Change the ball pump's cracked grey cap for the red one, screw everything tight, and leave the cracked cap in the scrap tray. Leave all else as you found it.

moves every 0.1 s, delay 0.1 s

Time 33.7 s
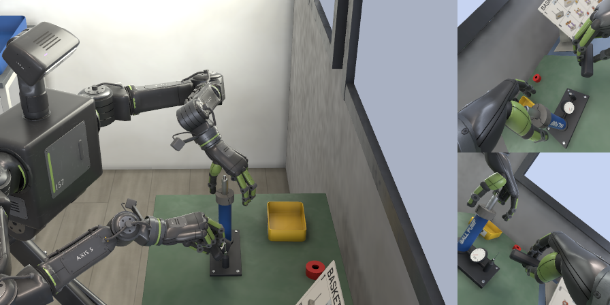C531 R487747552555582515579443522017t515530624i524560626m506562625r490543556l478542550e385730489 L498742597503600498413503549083t514505624i524407625m506407625r490460566l478461559e483711685

hold
hold
hold
hold
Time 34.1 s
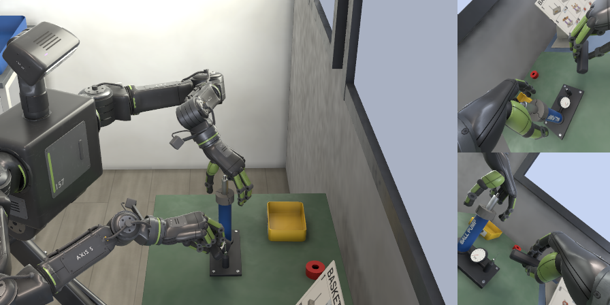C531 R487747552555582515579443522017t515530624i524560626m506562625r490543556l478542550e385730489 L496742598500600500413500549078t516500625i524407625m506407625r490460566l478461559e483710685

L499500501
hold
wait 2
L500499501500501500500t499489500i500512500m500512500
hold
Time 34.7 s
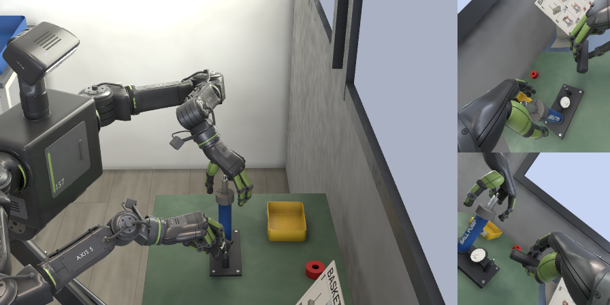C531 R487747552555582515579443522017t515530624i524560626m506562625r490543556l478542550e385730489 L496742598500600500413500549077t516499625i524407625m506407625r490460566l478461559e483710685

Lt500490500i500512500m500512500
Lt500491500i500512500m500512500
Lt500491500i500512500m500512500
Lt500496500i500505500m500505500
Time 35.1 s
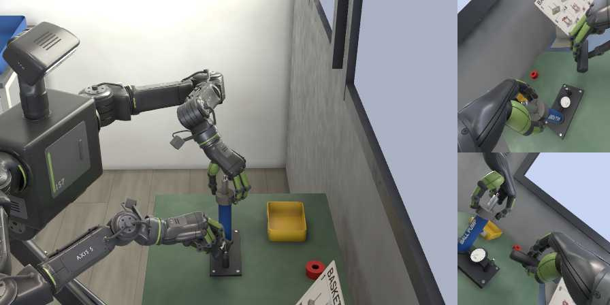C531 R487747552555582515579443522017t515530624i524560626m506562625r490543556l478542550e385730489 L496742598500600500413500550046t515486625i524425626m506425625r490460566l478461559e482711686

L499499500t500501500
Lt501486498i499507499m500505498r500500498l501500499
L499497500500499500500t503470493i498514496m500513495r500500497l501500497
L499493500t504461487i498519494m499517493r500500497
L499485500t504462488r500500497l501500497
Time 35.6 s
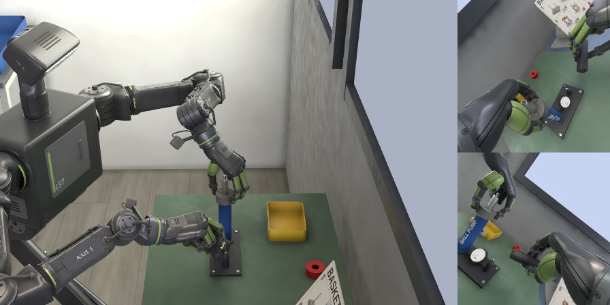C531 R487747552555582515579443522017t515530624i524560626m506562625r490543556l478542550e385730489 L496742598499600500413500550040t515484625i524429625m506429625r490460564l479461558e483710685

L500477500t504460487i497522494m499519494r500500497
L500468500t504461487r500500497l500500498e500483495
L500461501500501499500r500500497l500500498e499479496
L502462502500503496500t503463488i498520494m501517493l500500498e498481499
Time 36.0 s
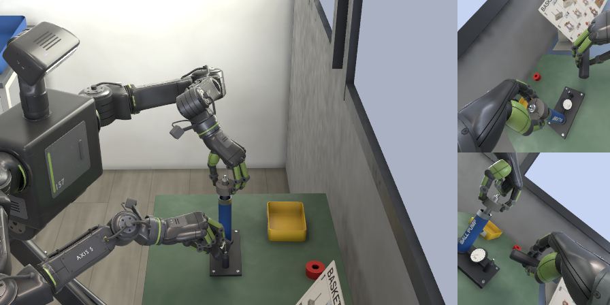C531 R487747552555582515579443522017t515530624i524560626m506562625r490543556l478542550e385730489 L496733598500600500413500549038t515483625i524429625m505430625r490460561l479460555e483706684

L506469505500506493500t503468491i498518495m501515494r500499497l500499498
L513481508499512489500t502472493i498516496m500513496l500499498
L520491511498517485500t502475494i498514497m500512496
L524499513498519483500t502477495i498513497m500511497r499499499l500499499
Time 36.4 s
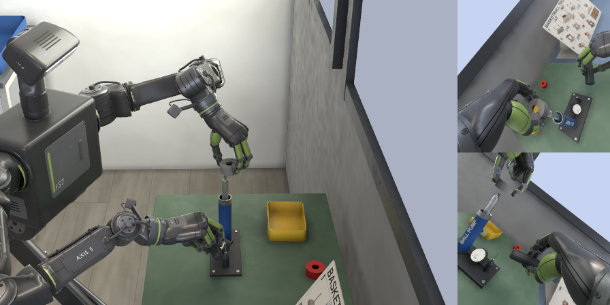C531 R487747552555582515579442522017t515530624i524560626m506562625r490543556l478542550e385730489 L500720599510600499419509558039t515483625i525429626m506430625r491459557l479460552e481701687

L526506514499521483500t502478495i498512497m500510496
L530516515501523487500r499499499l500499499
L533525515504525492500t503473494i498514496m500513496r500498499
L534532515506525497500t504465490i497519495m499516494
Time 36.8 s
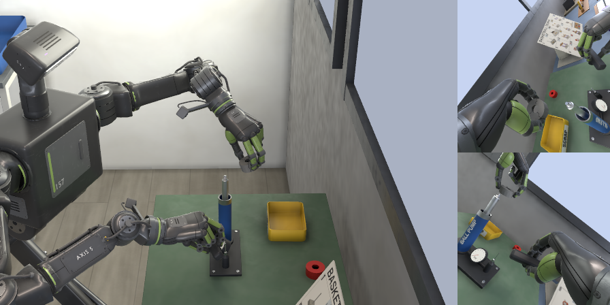C531 R487747552555582515579443522017t515530624i524560626m506562625r490543556l478542550e385730489 L513723605531595492445525580039t514484624i524429626m506430625r490458556l478458551e476709700

L533538514507524500500t504460488i497521494m499518493
L531544513508522503500t504460487m499518493
L528548511508521506500
L526548510507519507500t504463489i497519494m500517494
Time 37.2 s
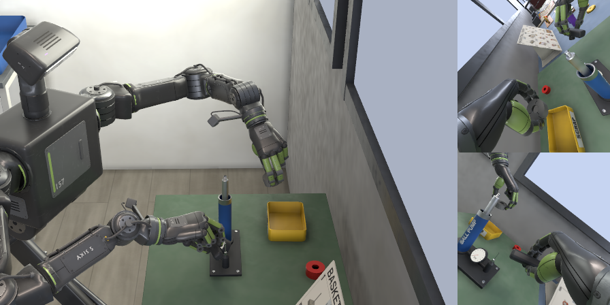C531 R487747552555582515579443522017t515530624i524560626m506562625r490543556l478542550e385730489 L527740611527596491476516596038t514484624i524430626m505431625r490457556l478458551e475716703

L522544509506517507500t504466490i497518494m500515494e511512476
L516533507505513506500t504469492i497516495m500514495
L510521504503508503500t503473493i498514496m500512496
L504509502501504501500t503474494m500511496
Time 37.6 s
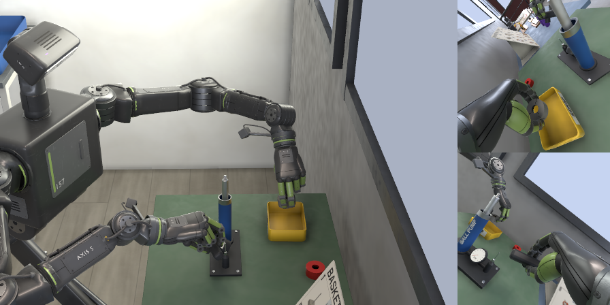C531 R488747552555582515579443522017t515530624i524560626m506562625r490543556l478542550e385730489 L537759615514599494499506600039t515484624i524430625m505431625r490457556l478458551e479721693

L500501501501501500500t502475494
Lt502472493m500512496
Lt503470493i498515496m500513496
Lt503466491i498517495m500515495
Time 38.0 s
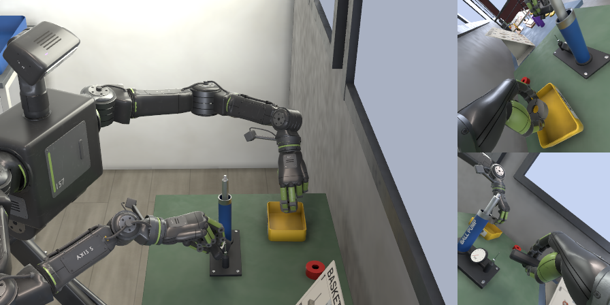C531 R487747553555582515579443522017t515530624i524560626m506562625r490543556l478542550e385730489 L538762616513599495503504600039t515484624i524430625m505430625r490457556l478458551e480722691

Lt503465490i498518495m500516494
hold
L500497499t503466491m500515494
hold
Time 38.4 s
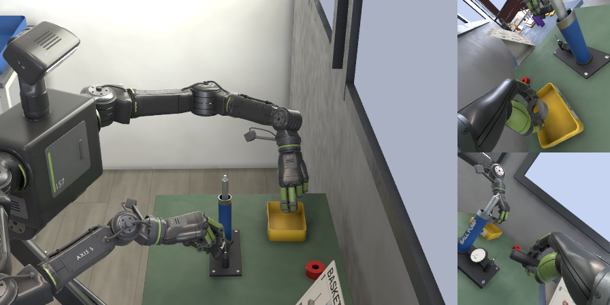C531 R487747552555582515579443522017t515530624i524560626m506562625r490543556l478542550e385730489 L538762616513599495503504600038t514484624i525430625m506431625r490457556l478458551e480722691

L499498500t503468491i497517495
Lt503469492i497516495m500513495
Lt503470493i497516496
L499502500i498515496
L498508500
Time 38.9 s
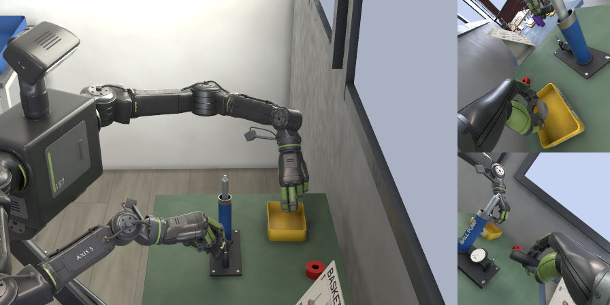C531 R487747552555582515579443522017t515530624i524560626m506562625r490543556l478542550e385730489 L538761616513599495503504600039t514484624i524430625m506431625r490457556l478458551e480722691

L498516500i498516496
L498524500
L498526500
L498521500
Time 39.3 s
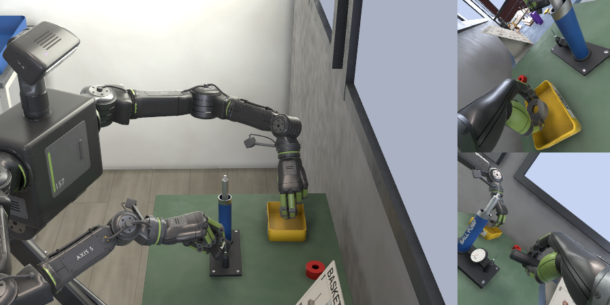C531 R487747552555582515579443522017t515530624i524560626m506562625r490543556l478542550e385730489 L538768616513599496503504600039t514484624i524430625m506431625r490457556l478458551e480725691

L498513500
L498507500
L499503500t503471493i497515496m500512496
hold
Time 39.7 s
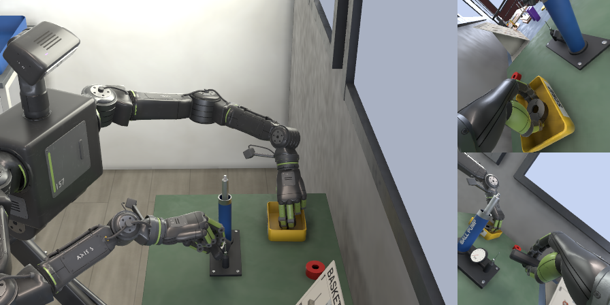C531 R487747552555582515579443522017t515530624i524560626m506562625r490543556l478542550e385730489 L538775615513599495503504600039t514484624i524430626m506431625r490457556l478458551e479728691

L499499500500501500500
Lt504469492m500513495
Lt504468492i498516495m500514495
Lt502483498i499508498m500507498
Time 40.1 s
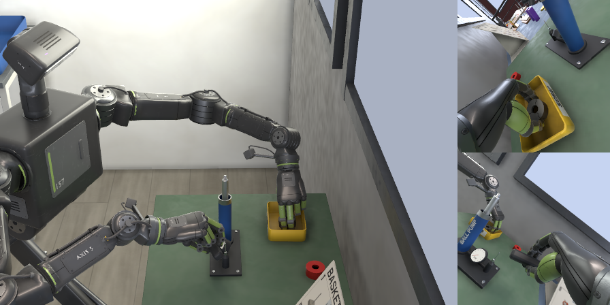C531 R487747552555582515579443522017t515530624i524560626m506562625r490543556l478542550e385730489 L538776615513599495504504600039t515484624i523430625m506431625r490457556l478458551e479729691

L499499500500501500500t499500500i500500501m499500500
Rt505522493 L499495500t500502500i500498500m500498500
L499489500t500504500i500496500m500496500
L499479499500499499500t500508499i500488499m501488499r500501502l500501501
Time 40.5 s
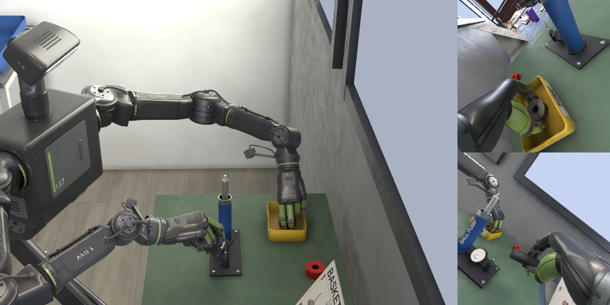C531 R487747552555582515579443522017t515530624i524560626m506562625r490543556l478542550e385730489 L538775615513599495504504600044t514487624i524428626m506429625r490457556l478458551e479729690

L500467497499498499500i500488500m500488500r500503503l501503503e502486501
L502460490496496496500t500501500i500493500m500492500r500501505l500501504e502483502
L504461480493492493500r500501503l500501503
L507468469490487491500r500500502l501501505
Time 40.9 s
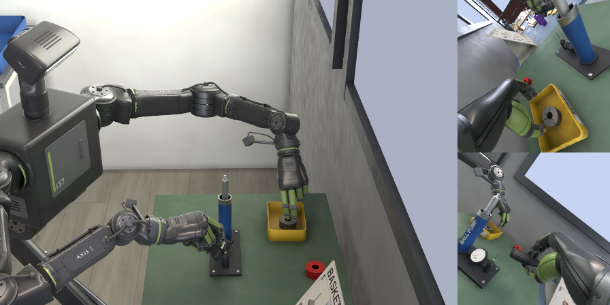C531 R487747553555582515579443522017t516530624i524561626m506562625r490543556l478542550e385730489 L539761612517598492500508600061t514492624i524416626m506417625r490459560l478460554e480723691

L510478459488484490500t501498500r500501505
Rt502522493m499492497 L511491453489482493500l501500504
L512505450491482498500r500501503l500500502
L514514451496483505500r500500502
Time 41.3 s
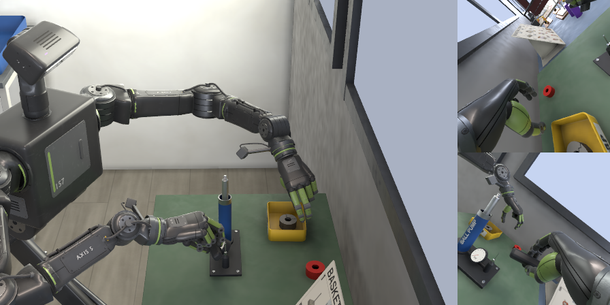C531 R487747552555582515579443522017t515530624i524560626m506562625r490543556l478542550e385730489 L544754594531594483477524594059t515490624i524416626m506417625r490460565l479461559e481722687

L514518454501483511500
L513517460504485514500
L511514468506488515500
L510511474507490515500
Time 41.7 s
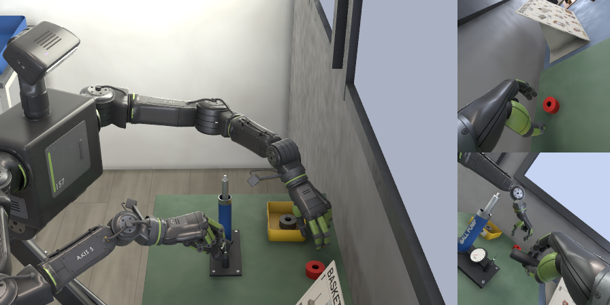C531 R487747552555582515579443522017t515530624i524560626m506562625r490543556l478542550e385730489 L550761575517598490453517587058t515490624i524416626m506417625r490460566l479461560e485723665

L507508480507492512500
L504506485505494509500
L501503492503497505500
L499501498501499502500
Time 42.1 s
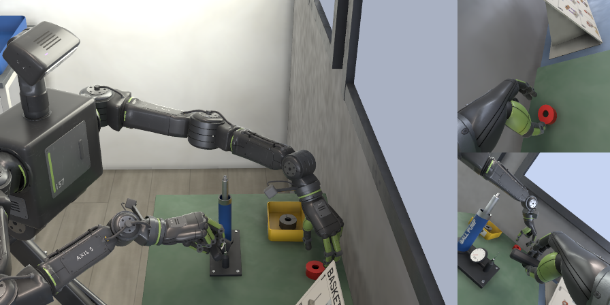C531 R487747552555582515579443522017t515530624i524560626m506562625r490543556l478542550e385730489 L552765567501600500442501582058t515490624i524416626m506417625r490460566l479461560e482718638

hold
hold
hold
hold
L498499502
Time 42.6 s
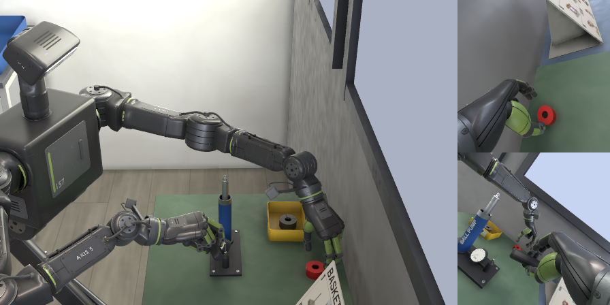C531 R487747552555582515579442522017t515530624i524560626m506562625r490543556l478542550e384730489 L552765567500600500442500581058t515490624i524416626m506417625r490460566l479461560e481718634

L498499503
L498499503
hold
hold
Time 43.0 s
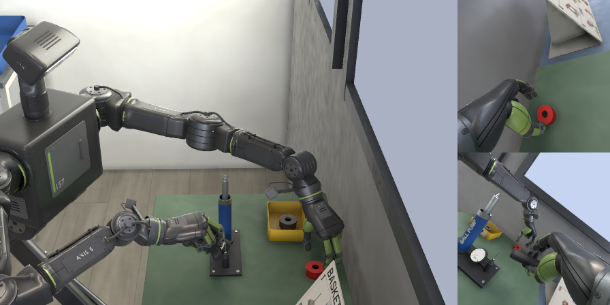C531 R487747552555582515579442522017t515530624i524560626m506562625r490543556l478542550e384730489 L552765567500600500442500582058t515490624i524416626m506417625r490460566l479461560e481718635

hold
L498503502t500503500i500497500m500497500
Rt502521493 L498508503
L499514504t500503500
L499518503m500499500
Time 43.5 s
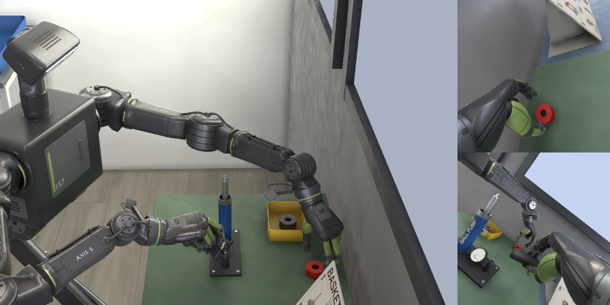C531 R487747552555582515579442522017t515530624i524560626m506562625r490543556l478542550e384730489 L552767568500600500442500582062t515492624i524414626m506414625r490460566l479461560e481719636

L498518502
L498515502
L499509501
L498505501
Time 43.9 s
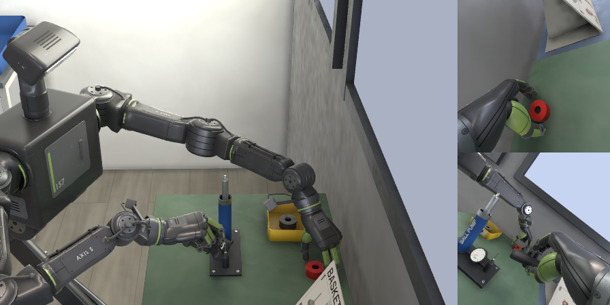C531 R487747552555582515579443522017t515530624i524560626m506562625r490543556l478542550e384730489 L552775569500600500442500581064t515493624i524414626m506414625r490460566l479461560e481723636

L498502501
hold
hold
hold
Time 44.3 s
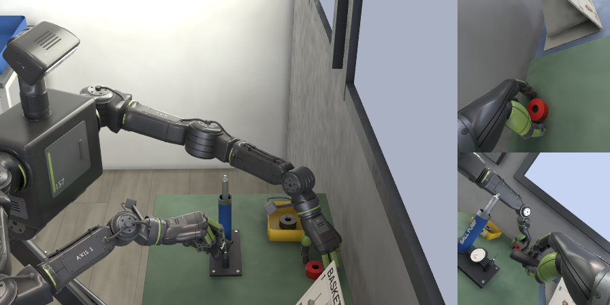C531 R487747552555582515579442522017t515530624i524560626m506562625r490543556l478542550e384730489 L552777568500600500442500582064t515493624i524414626m506414625r490460566l479461560e480724636

hold
hold
L499497501
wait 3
L498499501500501500500t500487500i500511500m500512500
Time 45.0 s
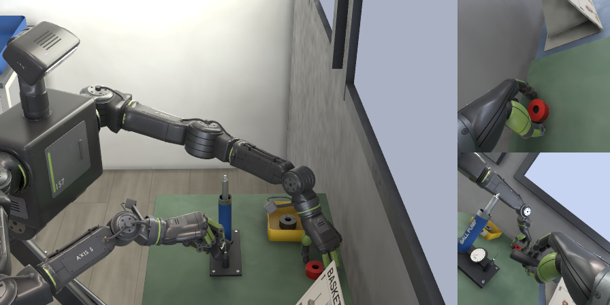C531 R487747552555582515579442522017t515530624i524560626m506562625r490543556l478542550e384730489 L552777568500600500442500581064t515493624i524414626m506414625r490460566l479461560e480724635

hold
Lt500488500i500511500m500512500
Lt500492500i500506500m500505500
Lt500496499i500504499m500503499
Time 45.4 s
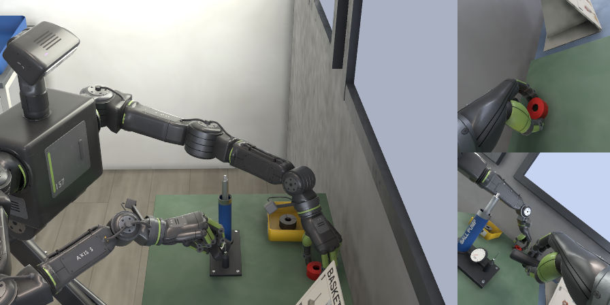C531 R487747552555582515579442522017t515530624i524560626m506562625r490543556l478542550e384730489 L552777568500600500443500582042t515482625i524424626m506425626r490460566l479461560e480724635

Lt502481496i499510498m500509497r500500497l500499498
Lt503467490i498517496m500516494l501500497
L498498502500499500500t504462487i498519495m500518494r500500497l501499497
L498493502t504461486i498521494m499520493r500500497l501499497
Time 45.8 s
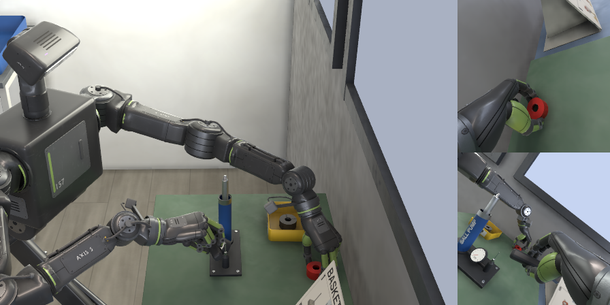C531 R487747552555582515579442522017t515530624i524560626m506562625r490543556l478542550e384730489 L552777568500600500443500582039t515480624i524426625m506427625r490460564l479461557e480724635

L499487502i497521494r500500497
L497476503498500498500r500500497l500500498
L492467505497500497500r500500497l500500498e511489533
L487462509496500495500e512485542
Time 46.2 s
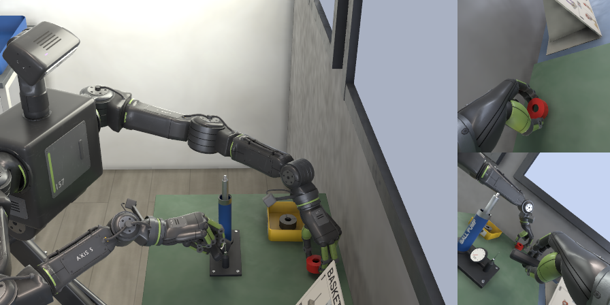C531 R487747552555582515579442522017t515530624i524560626m506562625r490543556l478542550e384730489 L551770569502600499442502581038t515480624i524427625m505428625r490460560l479460554e482722640

L483461510495499493500i498520495m500518494r500499498l500499498
L478460512493499491500t504463487m500517494r500499498
L473456513492499489500
L470453515491499489500t504465488i498519495r499499499l500499499
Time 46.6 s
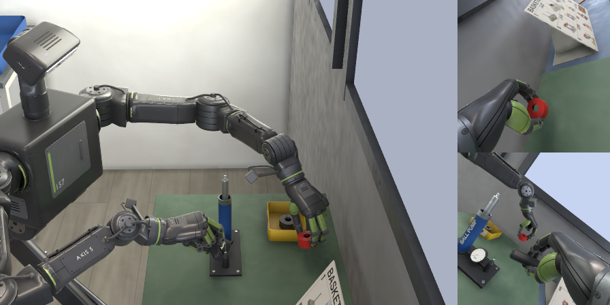C531 R487747552555582515579442522017t515530624i524560626m506562625r490543556l478542550e384730489 L544752573514599490442516580038t515480624i524427625m505428625r490459557l479459552e486716660

L468453516491500490500m501516495
L466455517493500491500t504466489i498518496r500499499
L464459517495499494500r500499499
L462462518r500499499e493485525
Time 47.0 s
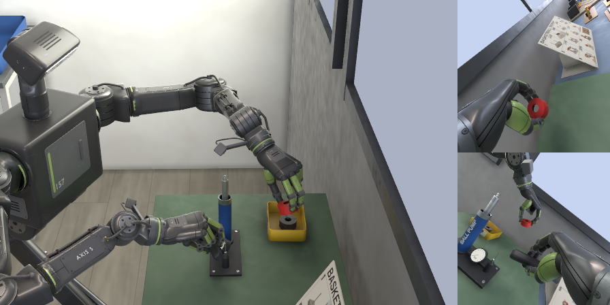C531 R487747552555582515579442522017t515530624i524560626m506562625r490543556l478542550e384730489 L531733580529593480445534576038t515480624i524427625m506427625r490458556l478458551e484712679

L460465520500499501500t503468490m499516495e493482520
L459471521503498505500i497517496m499515495e493481517
Rt501521493 L458480521506498510500t503469491r500499500
L459489520510499514500t503470491i498516496m500514495
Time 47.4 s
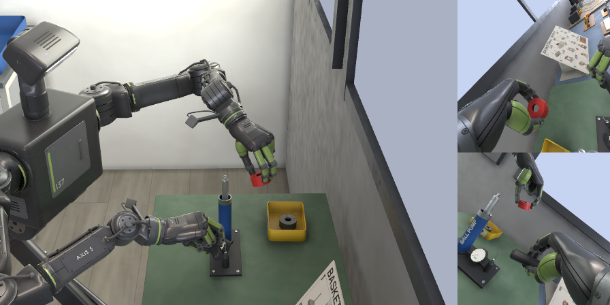C531 R487747552555582515579443522017t515530624i524560626m506562625r490543556l478542550e385730489 L514720589527594481441532575038t515480624i524427625m506427625r490458556l478458551e481705689

L460496519513499518500
L466500515512499517500
L476500511509499513500t503467490i498517496m500515495
L485500507506500508500
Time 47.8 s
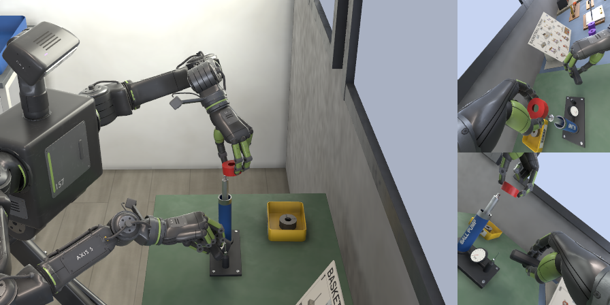C531 R487747552555582515579443522017t514530624i524560626m506562626r490543556l478542550e385730489 L498719597505600496435506576038t515480624i524427625m506427625r490457556l478458551e480699690

hold
hold
hold
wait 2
L499499499
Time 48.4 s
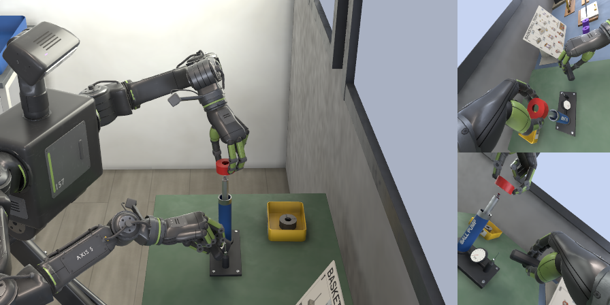C531 R487747552555582515579443522017t514530624i524560626m506562626r490543556l478542550e385730489 L496719598500600500435500576038t515480624i524427625m506427625r490457556l478458551e480698689

L499500499
Rt503521493
hold
hold
L499503501501500501500
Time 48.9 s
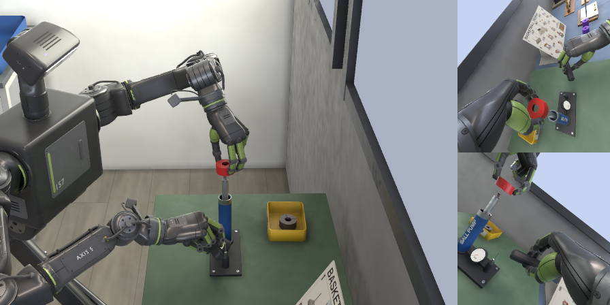C531 R487747552555582515579443522017t514530624i524560626m506562626r490543556l478542550e385730489 L496719598500600500435500576038t515480624i524427625m506427625r490457556l478458551e480698688

L499508501502500501500
L499516500502500501500
L499522500
L499526501e500511505
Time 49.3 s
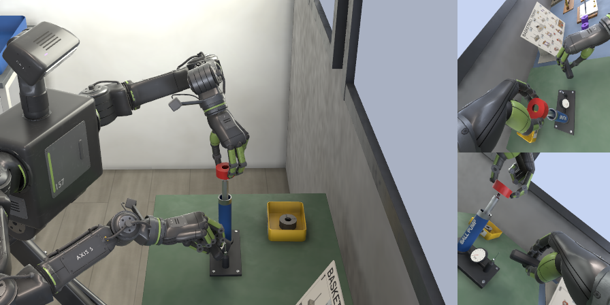C531 R487747552555582515579443522017t514530624i524560626m506562626r490543556l478542550e385730489 L496723598499600502435498576038t515480624i524427625m506427625r490457556l478458551e480699688

L499527502e499510507
L498525501
L499523501
L499517500
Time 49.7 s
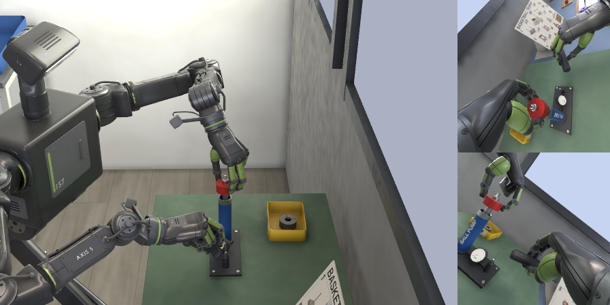C531 R487747552555582515579443522017t514530624i524560626m506562626r490543556l478542550e385730489 L496735598499600502435497576038t515480624i524427625m506427625r490457556l478458551e480704690

L499512500
L499508500
L499508500
Lt504468490
